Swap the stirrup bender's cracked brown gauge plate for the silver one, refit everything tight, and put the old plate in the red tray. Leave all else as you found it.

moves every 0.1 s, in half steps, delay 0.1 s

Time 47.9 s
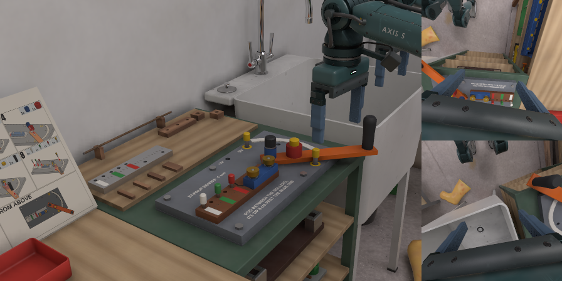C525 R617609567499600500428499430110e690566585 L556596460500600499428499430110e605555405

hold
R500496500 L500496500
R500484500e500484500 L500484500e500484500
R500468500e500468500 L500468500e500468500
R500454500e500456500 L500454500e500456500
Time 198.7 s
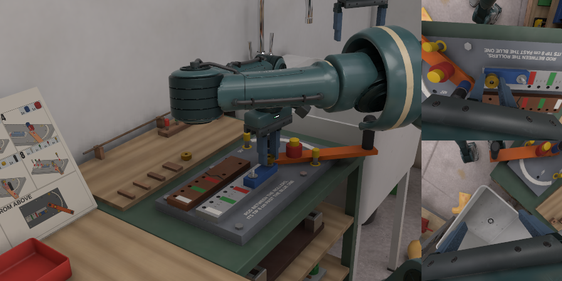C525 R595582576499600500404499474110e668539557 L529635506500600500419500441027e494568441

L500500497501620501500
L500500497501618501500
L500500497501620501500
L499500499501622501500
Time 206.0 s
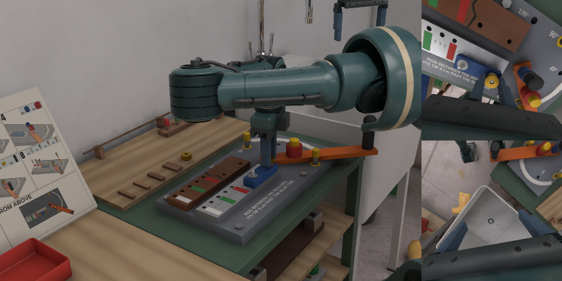C525 R596582576499600500404499474110e668539557 L529635505500600499551500586027e494568441

L500500500501620501500
L500500500503618500500
L500500500503612500500e499502496
L500500500501572501500
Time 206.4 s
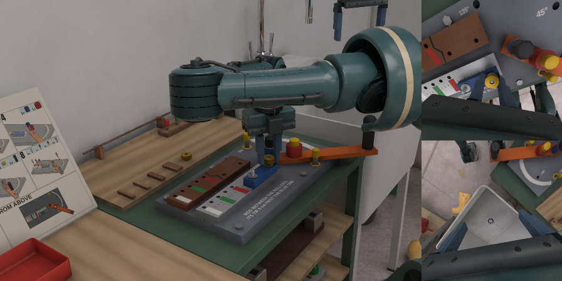C525 R596582576499600500404499474110e668539557 L529635505500600500599500517027e494568441

L500500500500528500510
L500500500500504500507
hold
hold
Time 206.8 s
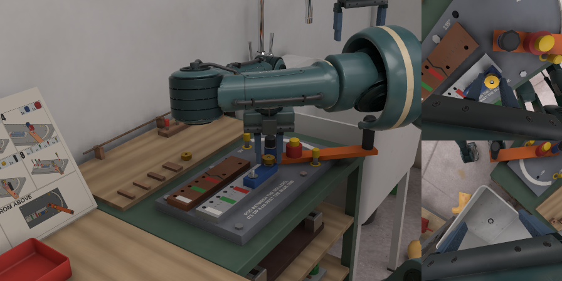C525 R596582576499600500404499474110e668539557 L529635505500600499600500496034e494569441

L500500500500492500500
L500500500500452500500
L500500500500408500500
L500500500500384500500
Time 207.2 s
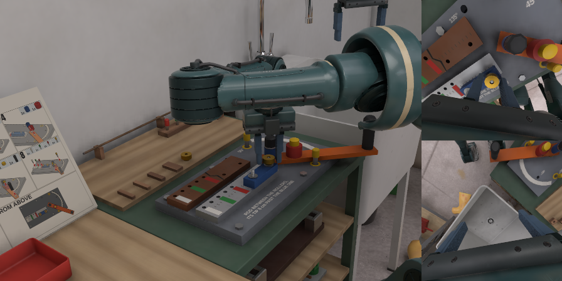C525 R596582576499600500404499474110e668539557 L529635505500600499600500509034e494568441

L500500500500382500500
L500500500500380500500
L500500500500380497500
L500500500500382497500
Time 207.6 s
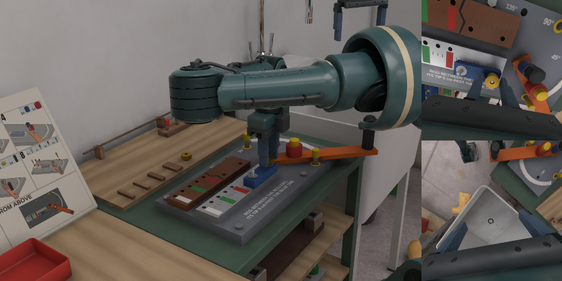C525 R596582576499600500404499474110e668539557 L529635505500600500549500587034e494568440

L500500500499380499500
L500500500499380499500
L500500500499380499500
L500500500499380499500
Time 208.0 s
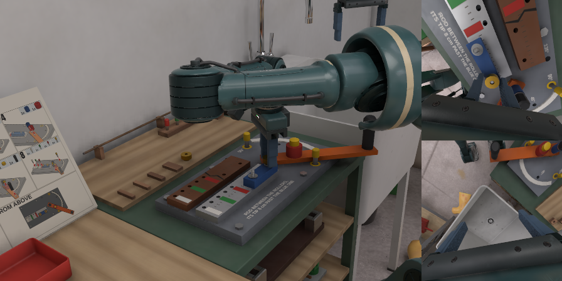C525 R596582576499600500404499474110e668539557 L529635505500600500464500593034e494568440

L500500500499382499500
L500500500499380499500
L500500500499380499500
L500500500499382499500
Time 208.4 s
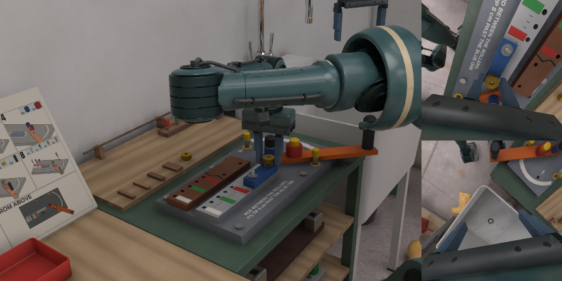C525 R596582576499600500404499474110e668539557 L529635505500600500406500533034e494568440

L500500500499380499500
L500500500499380499500
L500500500499380499500
L500500500499382499500
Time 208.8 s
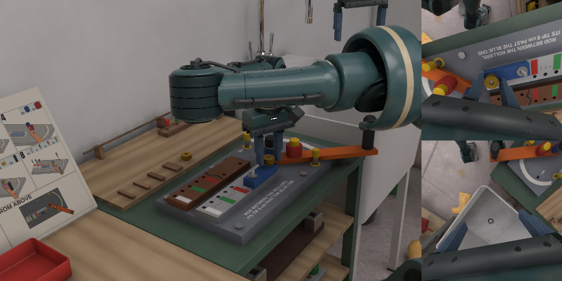C525 R596582576499600500404499474110e668539557 L529635505500600500414500449034e494568440

L500500500500380500500
L500500500500382500500
L500500500499382499500
L500500500499380499500
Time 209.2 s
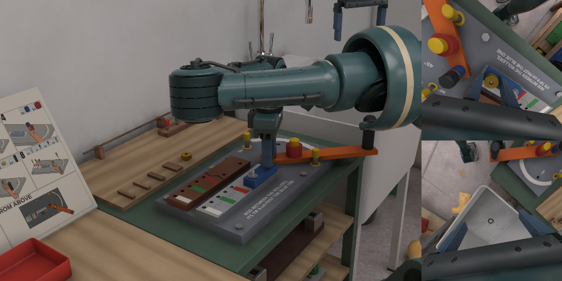C525 R596582576499600500404499474110e668539557 L529635505500600500483500401034e494568440

L500500500499388499500
L500500500500428500500
L500500500500472500466
hold
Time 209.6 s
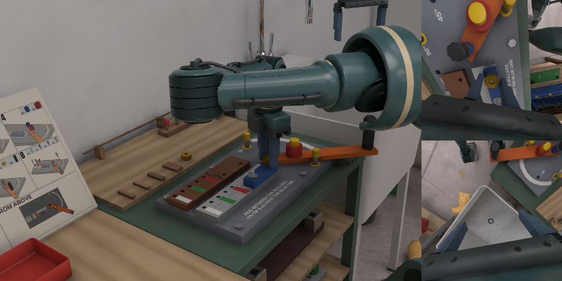C525 R596582576499600500404499474110e668539557 L529635505500600500546500411034e494568440

hold
hold
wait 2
L501500499500550500500
L501500499500598500500
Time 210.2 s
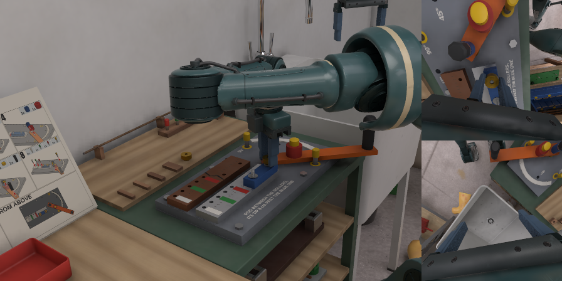C525 R595582576499600500404499474110e668539557 L529635505500600500546500411027e494568440

L501500499501618501500
L501500499501620501500
L501500499501620501500
L501500499501622501500
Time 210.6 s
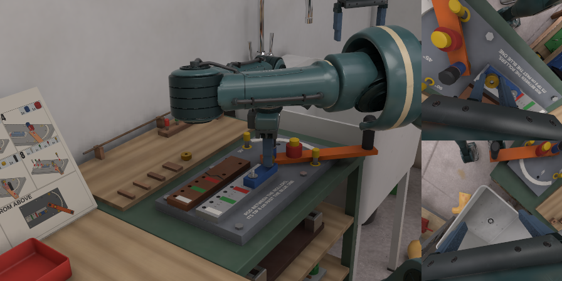C525 R595582577499600500404499474110e668539557 L529635506500600500472500404027e494568441

L501500499501624501500
L501500499501622501500
L500500497501620501500
L500500497501622501500
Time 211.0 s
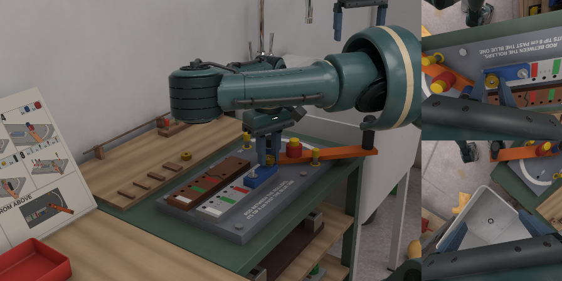C525 R595582576499600500404499474110e668539557 L529635506500600500408500460027e494568441

L500500497500620500500
L500500497501620501500
L500500497501620501500
L500500497500620503500
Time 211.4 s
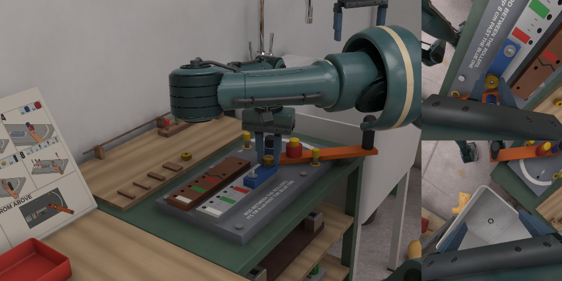C525 R596582576499600500404499474110e668539557 L529635506500600500411500545027e494567440

L499500499500620503500
L499500499501620501500
L499500499503622503500
L499500499503620503500
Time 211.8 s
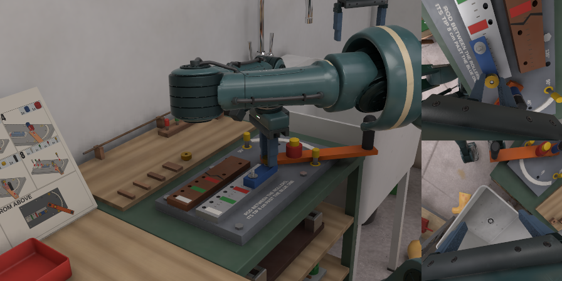C525 R596582576499600500404499474110e668539557 L529635506501600499477501597027e494568441

L499500499503622503500
L499500499503620503500
L499500499503620500500
L499500499503622500500
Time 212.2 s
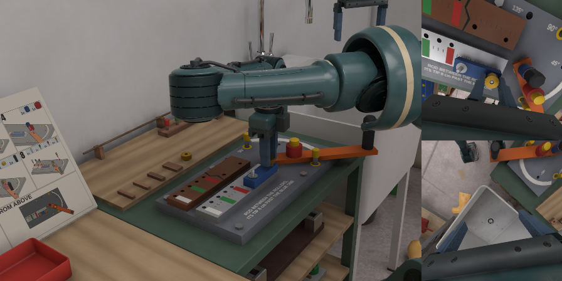C525 R596582576499600500404499474110e668539557 L529635505500600500559500581027e494568441

L500500500501620501500e499502499
L500500500501614501500
L500500500501572501500
L500500500500528500510
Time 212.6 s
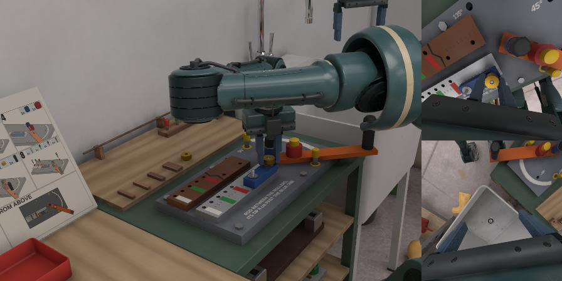C525 R595582576499600500404499474110e668539557 L529636505500600500600500508027e494568441

L500500500500504500507
hold
hold
L500500500500492500500
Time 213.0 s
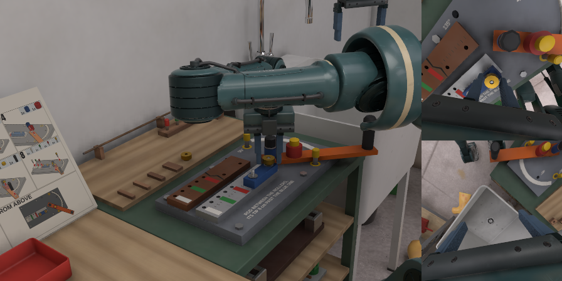C525 R595582576499600500404499474110e668539557 L529636505500600499600500496034e494568441

L500500500500452500500
L500500500500408500500
L500500500500386500500
L500500500500380500500
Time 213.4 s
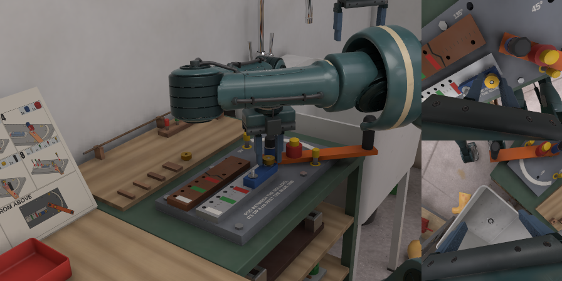C525 R596582576499600500404499474110e668539557 L529636505500600500596500529034e494568441

L500500500499380499500
L500500500499380499500
L500500500500382500500
L500500500500380500500
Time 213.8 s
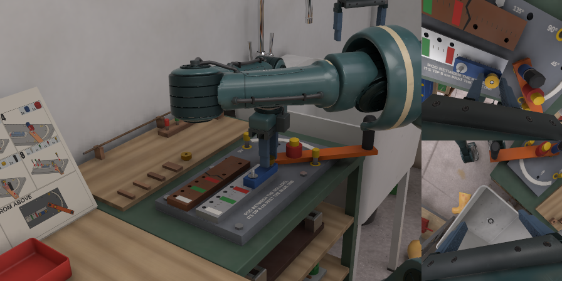C525 R596582576499600500404499474110e668539557 L529636505500600500540500592034e494568441

L500500500499380499500
L500500500499380499500
L500500500499380499500
L500500500500380500500
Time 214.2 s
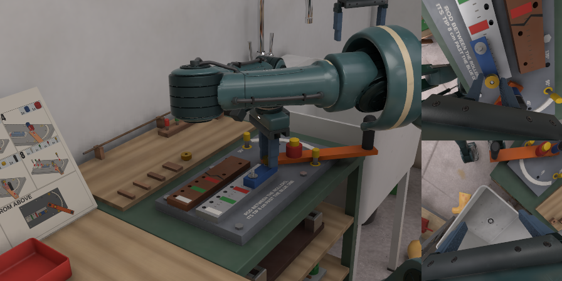C525 R596582576499600500404499474110e668539557 L529636505500600500455500589034e494568441

L500500500500382500500
L500500500500380500500
L500500500500380497500
L500500500500380497500
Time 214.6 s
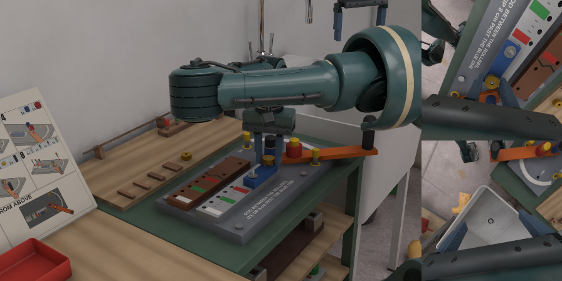C525 R596582576499600500404499474110e668539557 L529636505499600500403499523034e494568441

L499500499499380499500
L500500500499380499500
L500500500499380499500
L500500500500380500500
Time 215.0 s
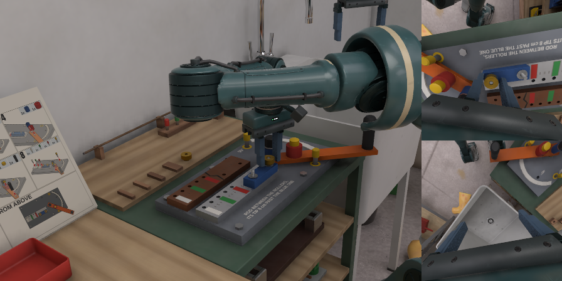C525 R596582576499600500404499474110e668539557 L529636505500600500420500440034e494567440

L500500500500382500500
L500500500499382499500
L499500501499380499500e499508499
L500500500500390500500
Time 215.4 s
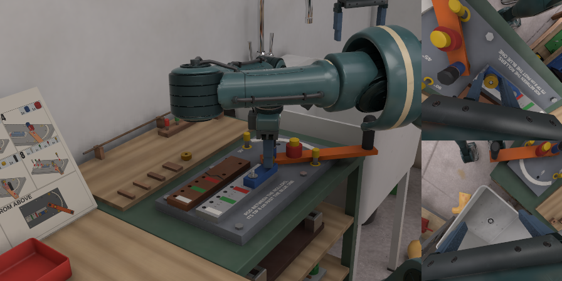C525 R596582576499600500404499474110e668539557 L529636505500600500495500400034e494567441

L501498501500430500500
L500498500500472500466
L500500500
hold
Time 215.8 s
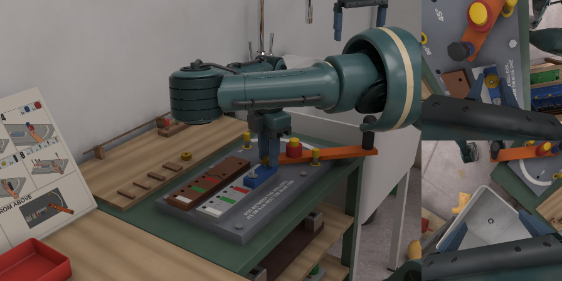C525 R596582576499600500404499474110e668539557 L529635505500600500546500411028e494568441

hold
hold
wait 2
L501502499500548500500
L501502499500596500500
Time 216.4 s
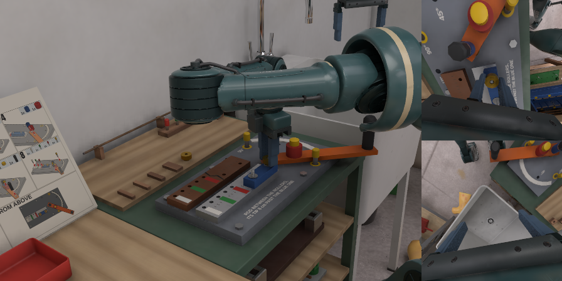C525 R596582576499600500404499474110e668539557 L529635506500600500543500410027e494568441

L501502499500616500500
L501502499501620501500
L501502499501618501500
L501502499501618501500
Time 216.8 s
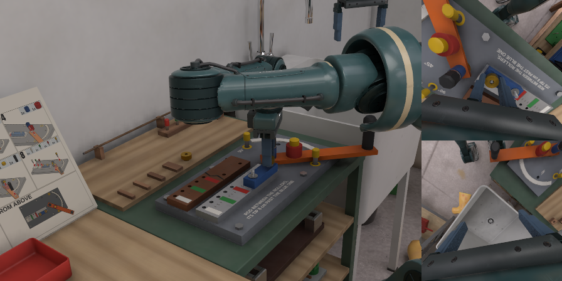C525 R596582576499600500404499474110e668539557 L529635506500600500463500407027e494568441

L501502499501620501500
L501502499501618501500
L500502497500618500500
L500502497500620500500
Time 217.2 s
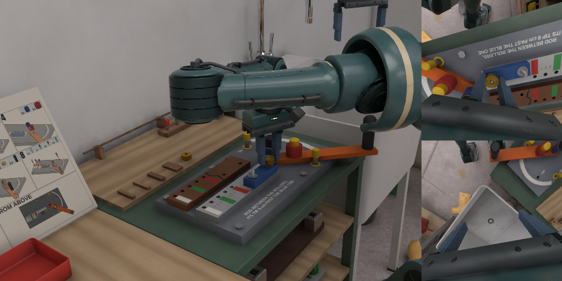C525 R596582576499600500404499474110e668539557 L529635506500600500405500467027e494568441

L500502497501618501500
L500502497501618501500
L500502497501618501500
L499502499500618503500
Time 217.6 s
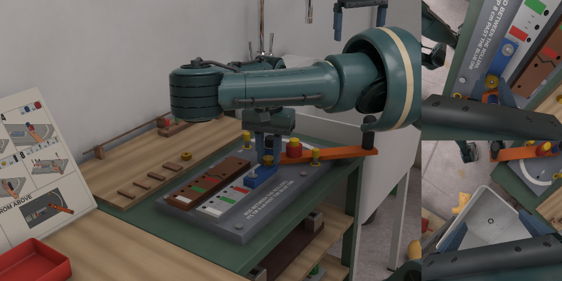C525 R596582576499600500404499474110e668539557 L529635506500600500414500550027e494568440

L499502499500618503500
L499502499501620501500
L499502499503618503500
L499502499503618503500
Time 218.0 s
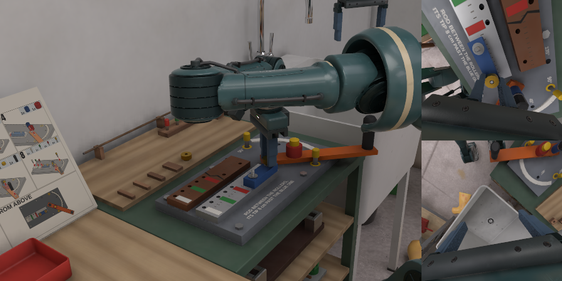C525 R596582576499600500404499474110e668539557 L529635506501600499482501598027e494568441

L499502499503618503500
L499502499501620501500
L499502499501618501500
L500502500501612501500
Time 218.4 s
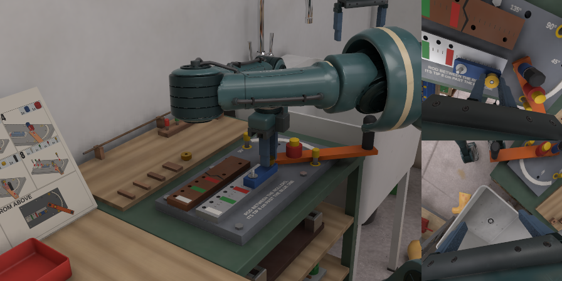C525 R596582576499600500404499474110e668539557 L529635506500600499562500579027e494568441

L500502500501574501500
hold
L500500500501508499500
hold
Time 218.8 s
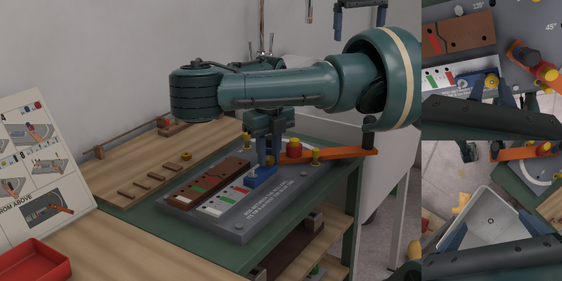C525 R596582576499600500404499474110e668539557 L529636505500600500588500547028e494568441

hold
L500500500500502500510
hold
hold
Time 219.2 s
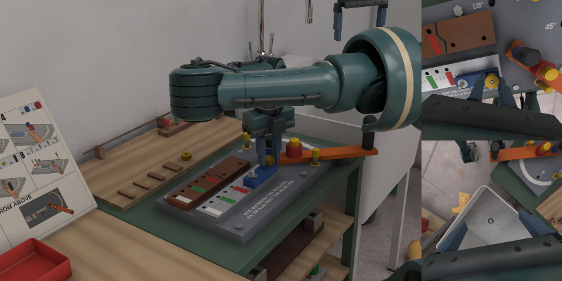C525 R596582576499600500404499474110e668539557 L529636505500600500589500546032e494568441

hold
L500498500
L500484500
L497468500500496500500
L489462506500476500500
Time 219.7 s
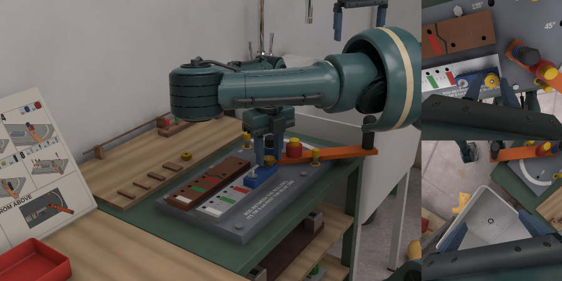C525 R595582576499600500404499474110e668539557 L529634505500600500589500546038e494567440

L479468516500454500500
L461486529500438500500
L444502540499432499500
L427512552499420499500
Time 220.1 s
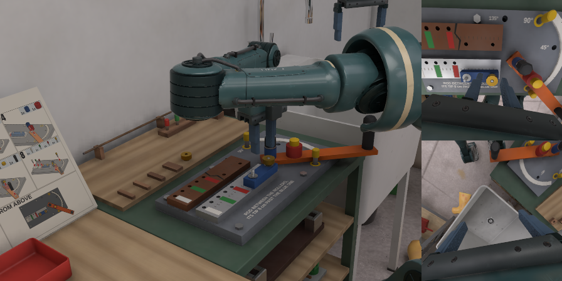C525 R596582576499600500404499474110e668539557 L524628509500600500572500570038e494567440

L417514559500410500500
L413516564500404500500
L413516564500404500500
L409516565500404500500
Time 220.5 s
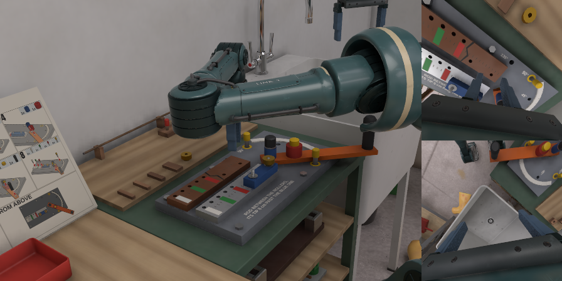C525 R596582576499600500404499474110e668539557 L507631520500600500517500599038e493579447

L410514564500404500500
L413514564499406501500
L419514561499412501500
L437510548500430503500
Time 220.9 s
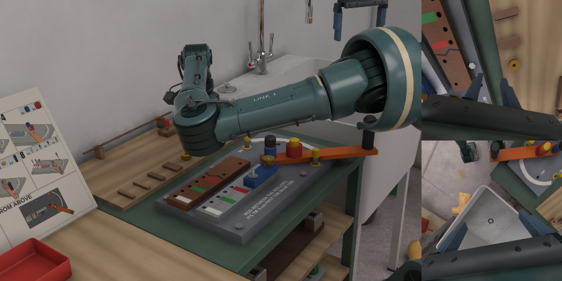C525 R595582576499600500404499474110e668539557 L488634533501600500449501586038e494592460

L455506532500450503500
L476502516501476501500
hold
L499500501501500501500
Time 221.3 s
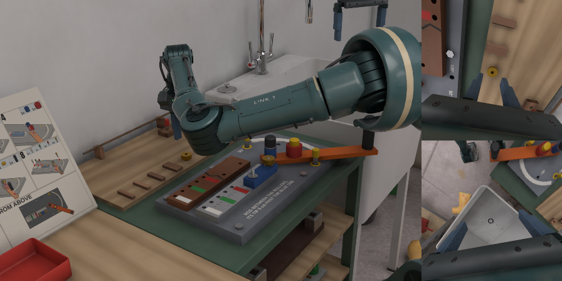C525 R596582576499600500404499474110e668539557 L478636540501600499420501560038e496596469

hold
L500502500
L501512501500506500500
L501524501500514500500
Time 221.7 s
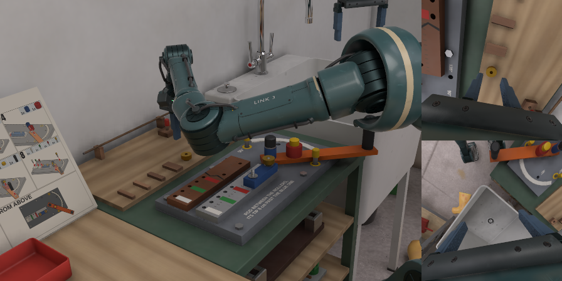C525 R596582576499600500404499474110e668539557 L478636540500600500420500560038e496596469

L503540503500522500500
L503548500500524500500
L501546501500516500500
L500540500
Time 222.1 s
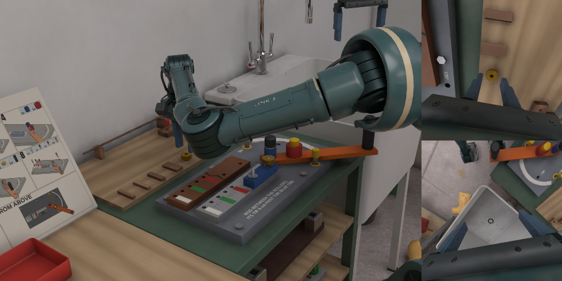C525 R596582576499600500404499474110e668539557 L479643540500600500429500571038e497598468

L500524500
hold
hold
L500498500501500501462
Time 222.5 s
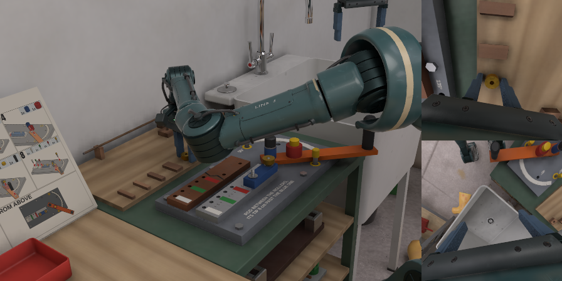C525 R595582576499600500404499474110e668539557 L479649540500600500431500572038e497599468

hold
hold
hold
hold
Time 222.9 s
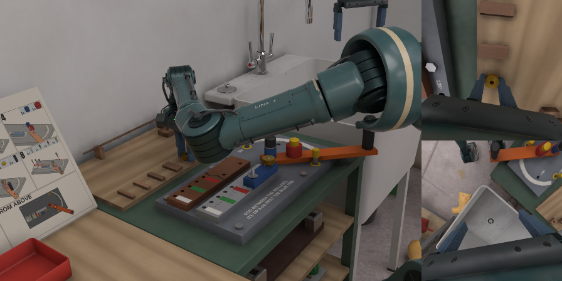C525 R596582576499600500404499474110e668539557 L479649540500600500431499572027e497599467

hold
L500492500
L500482500500494500500
L504462496499460499500
L511448486499424499500
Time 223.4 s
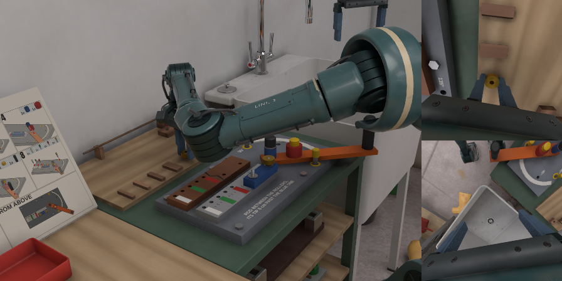C525 R595582576499600500404499474110e668539557 L479646540500600500428500569027e497599467

L525448469499398499500
L539458451499388499500e488476446
L549468438499384499500
L553476431500386497500
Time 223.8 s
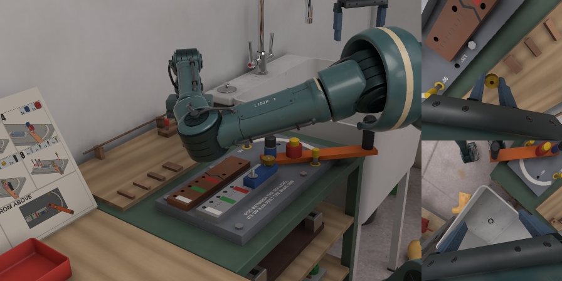C525 R595582576499600500404499474110e668539557 L485636533499600500400499502027e495596461

L554480430500388497500
L554478433499392496500
L557478433499390496500e501338439
L558478434499390496500e516326452
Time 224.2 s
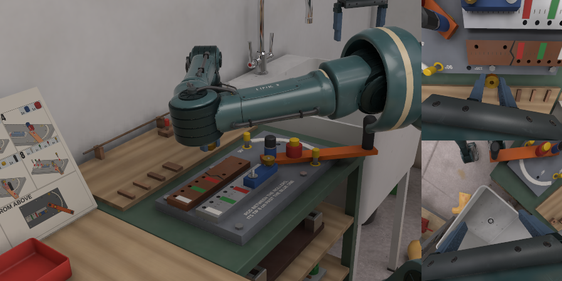C525 R595582576499600500404499474110e668539557 L496631519499600500430500429027e493580445

L558478428500386497500
L558478428500382497500
L558478428500382497500
L557478430497384497500
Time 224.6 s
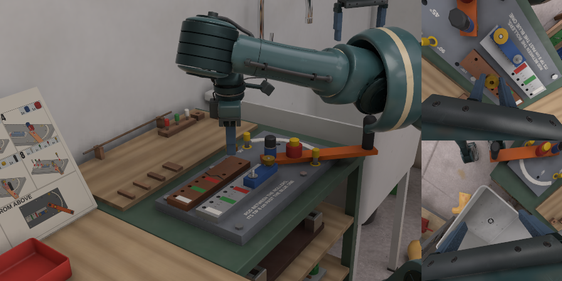C525 R596582576499600500404499474110e668539557 L509627504499600500506500400027e499548436

L549482438497402497500
L536486454499426499500
L519492474500456500500
L507496490500482500500
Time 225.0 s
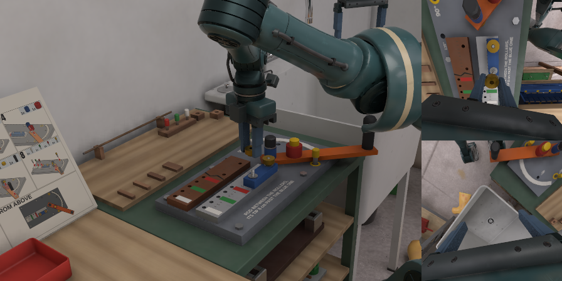C525 R596582576499600500404499474110e668539557 L518623493500600500564500423027e509534428

hold
L500500500
hold
L500508500
L497522497
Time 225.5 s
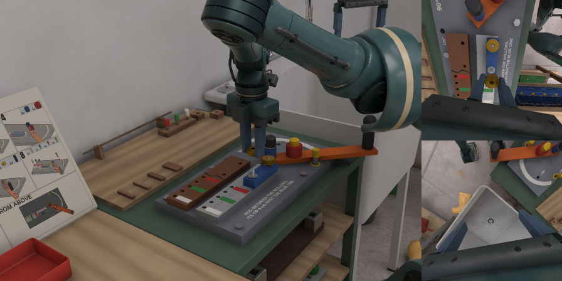C525 R596582576499600500404499474110e668539557 L519623493500600500567500426027e510532427

L497534497
L499538499
L500534500
L500526500
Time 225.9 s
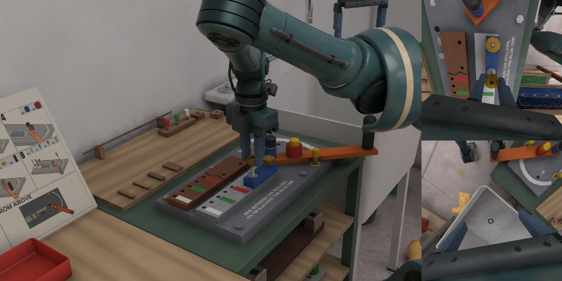C525 R596582576499600500404499474110e668539557 L518629492500600500567500426027e508534430

L500516500
hold
L500502500
hold
